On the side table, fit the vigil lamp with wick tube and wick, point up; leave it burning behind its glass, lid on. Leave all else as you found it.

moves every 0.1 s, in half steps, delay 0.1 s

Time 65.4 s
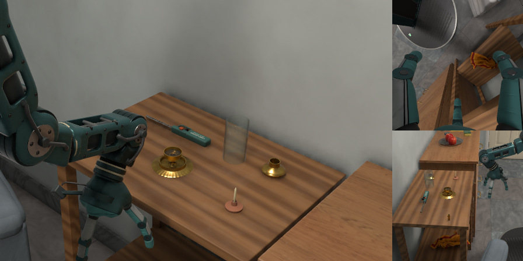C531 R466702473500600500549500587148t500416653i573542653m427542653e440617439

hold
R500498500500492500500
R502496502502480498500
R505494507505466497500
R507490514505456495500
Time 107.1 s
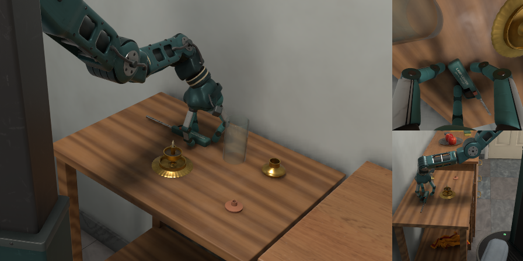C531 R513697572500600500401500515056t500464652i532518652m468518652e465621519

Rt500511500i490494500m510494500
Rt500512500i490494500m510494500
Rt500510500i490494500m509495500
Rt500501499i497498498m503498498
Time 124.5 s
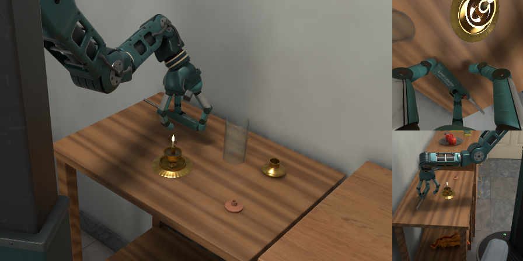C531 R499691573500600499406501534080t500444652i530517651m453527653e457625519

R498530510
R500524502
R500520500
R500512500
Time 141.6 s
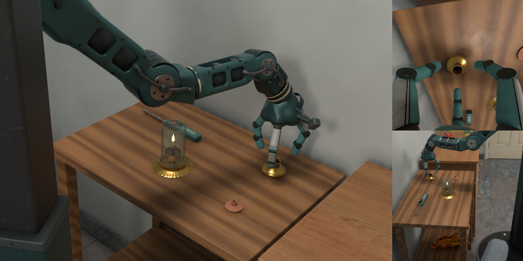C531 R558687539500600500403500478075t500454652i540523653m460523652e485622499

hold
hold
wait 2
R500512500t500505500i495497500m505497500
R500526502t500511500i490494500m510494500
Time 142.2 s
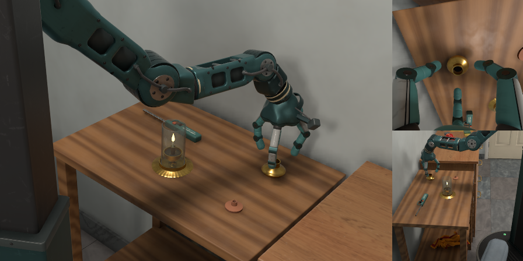C531 R558688539500600500403500478074t500455652i539523653m461523653e485622499

R500528502t500512500i489494500m510494500
R500520500t500511500i489494500m510494500
R500510500t500508498i489494497m511494497
R500502500500500500500t500501500i499499500m501499500
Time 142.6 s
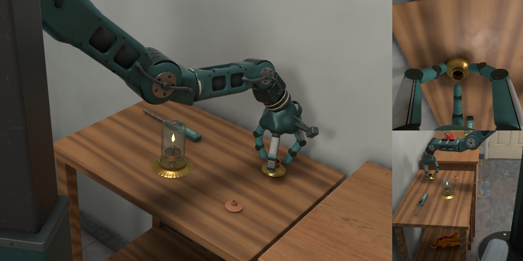C531 R558692539500600500403500478044t500469652i526515652m473515652e486621500

Rt500503499i496498499m504498499
Rt500514495i484491493m516491493
Rt500501501i499499501m501500501
Rt500500502i500500502m500500502
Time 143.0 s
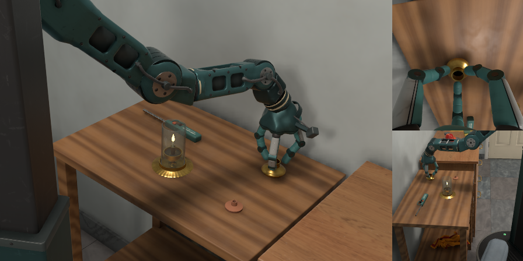C531 R558692539500600500403500478025t500478649i517510649m483510649e486621500

Rt500495503m495503503
Rt500504499i495497498m505497498
Rt500502500i499499500m501500500
Rt500504501i497498501m502499501
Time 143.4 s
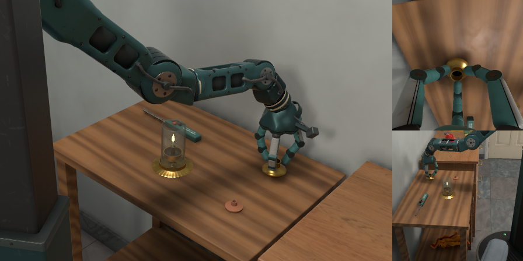C531 R558692539500600500403500478028t500476652i518511651m481511651e486621500

Rt500503501m501499502
Rt500504500i497498501
Rt500506500i495497500m504498500
Rt500501500i495497500m505497500
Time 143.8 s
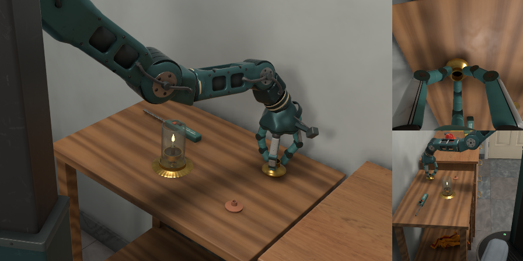C531 R558692539500600500403500478024t500480653i517510653m482510653e486621500

Rt500501499i497499499m502499499
Rt500506497i492496496m507496497
Rt500511496i488493493m511494494
Rt500509496i490494494m510494495
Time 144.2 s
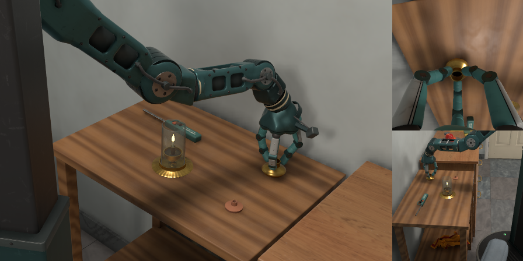C531 R557692539500600500403500478022t500480652i516509653m483510653e486621500

R500498500
R498482500
R498462500
R490440500
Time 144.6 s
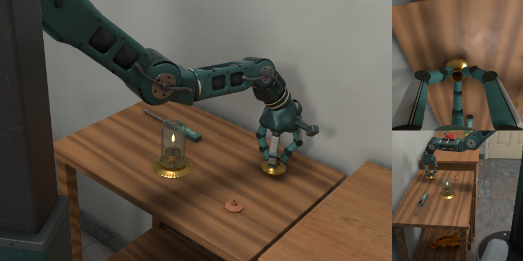C531 R557687539500600500403500478022t500480652i516509652m483510653e485622499

R477424501
R456420503t500509496i488493494m512493494
R438426503500498502500t500510496i487492493m513492493
R422436502t500511496i486492493
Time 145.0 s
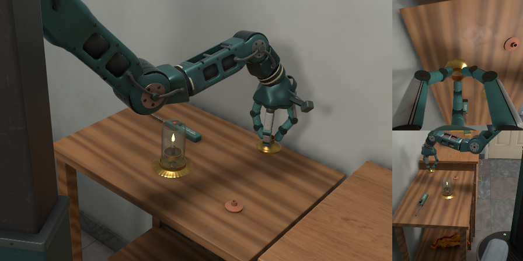C531 R549672540500600501403501477021t500480652i516509652m483510652e479628498

R414448502498498502500m513492493
R407460503m513492493
R403470504500498502500t500511495
R401476503
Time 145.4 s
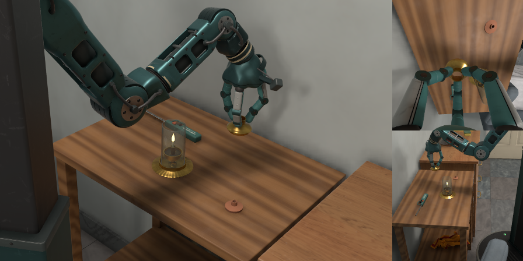C531 R526662540500600500403501475021t500481652i516509652m483510652e468634496

R399480503
R399482505498498502500
R403488506
R415496504
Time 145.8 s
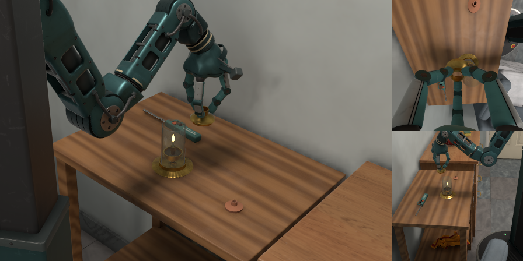C531 R508659541501600500403500474021t500481652i516509652m483510652e457639494

R428504503
R453512502
R475518501
R492512500
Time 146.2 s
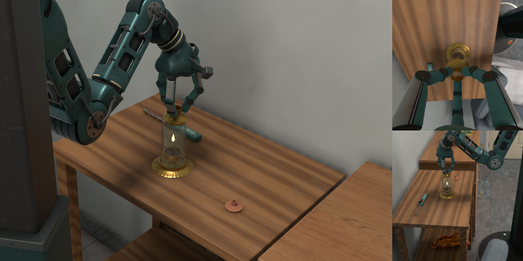C531 R496661541500600500403500475021t500481652i516509652m483510652e450641491

hold
hold
hold
hold
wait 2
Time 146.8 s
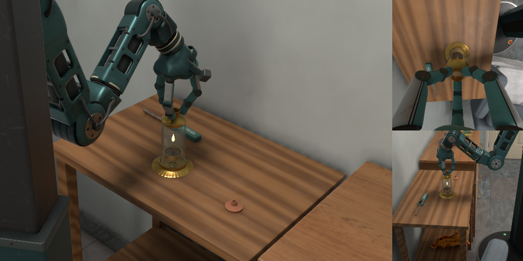C531 R496662541500600499403500475021t500481652i516509652m483510652e450641491

R500508500502500500500
R500514500
R500516500
R500514500500500498500
R500508500
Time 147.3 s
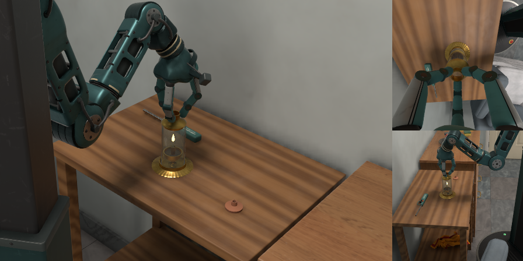C531 R496665542500600500403500474021t500481652i516509652m483510652e449642489

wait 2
Rt500505498i493496497m507496497
Rt500499500i499500500m501500500
Ri501500500m499500500
Rt500499500i501501500m499501500
Rt500498500i502501500m498501500
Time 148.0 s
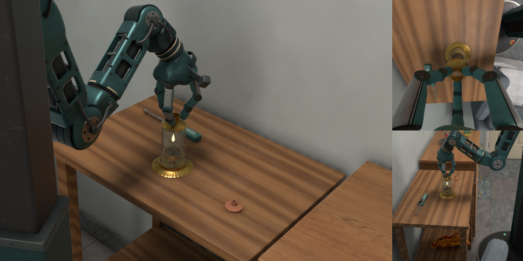C531 R496665542500600500403500474025t500478653i517510653m482511653e449642489

Rt500497500i502501500m498501500
Rt500492500i508505500m493504500
Rt500490500i511506500m491505500
hold
Rm495503500
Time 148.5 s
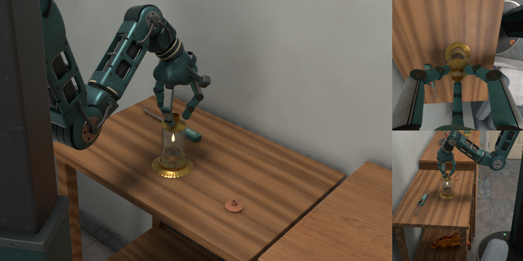C531 R496665542500600500403500474043t500469653i526515653m475515653e449642489

hold
hold
R500492500
R500476500
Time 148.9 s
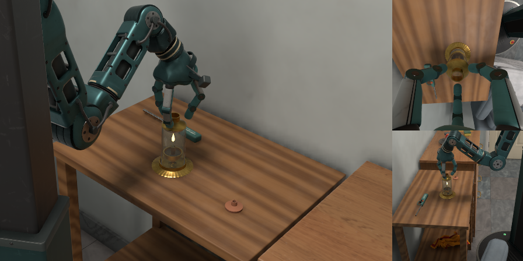C531 R496665542500600500403500474049t500467653i529517653m471517653e449642489

R502468492
R506472481
R517478461500504500500
R527480432500508502500
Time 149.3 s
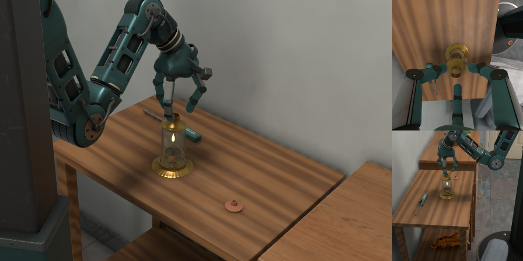C531 R498659537501600501403501476050t500467653i529517653m471517653e451641489

R533484413500510502500
R537488404498512500500
R537492406498512500500
R532496415498510500500
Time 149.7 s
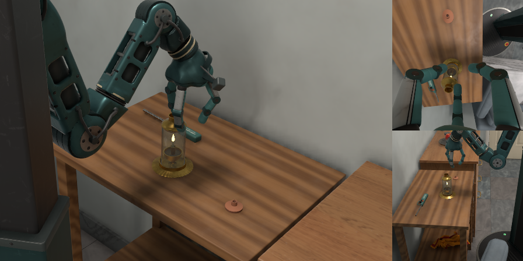C531 R505656517500600500401500484050t500467653i529517653m471517653e452643482

R524502434498508500500
R515508456
R509508477500502500500
R504504493
